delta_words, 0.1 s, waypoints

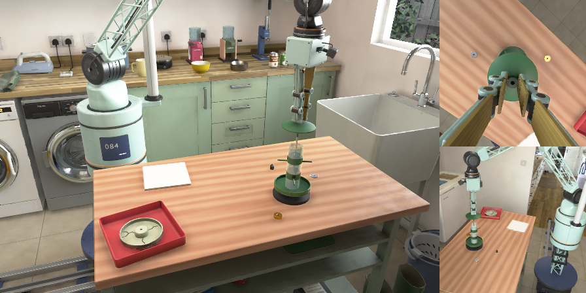R 257 396 1049, 0 100 0, -64 0 -77, 21. Camera 703, 0 44 90, 100 0 0

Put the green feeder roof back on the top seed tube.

R down 4 tipaway 0 close 9
